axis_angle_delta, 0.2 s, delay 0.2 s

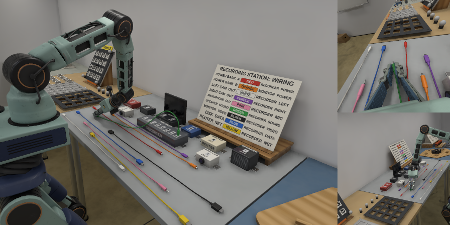R 397 372 22, -19 80 -57, 97 25 2, 9. Base. Camera -103 -822 533, 61 70 -37, 76 -64 3

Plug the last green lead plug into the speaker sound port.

position: 0.3 -0.9 3.1; rotation: -0.91 -0.21 0.36 0.5; gripper: 0.0
base: 0.0 0.0 0.0
